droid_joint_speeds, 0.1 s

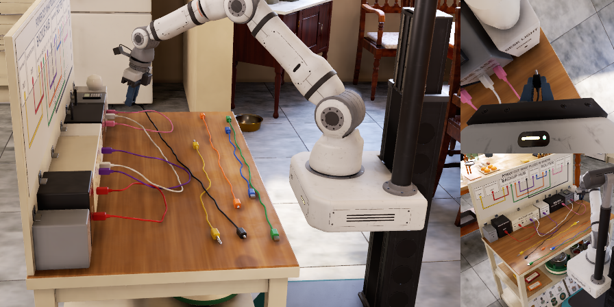R joints 36 44 74 4 47 -12, 640 -411 823, 24 -12 -96, -44 -90 0, 14. Torso joints 347. Base. Camera 555 1654 1471, -11 -92 -37, -99 11 3

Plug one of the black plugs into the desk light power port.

[0.06, 0.13, -0.25, 0.24, 0.14, -0.89, 1.00, 0.000, 0.000, 0.000, 0.00]
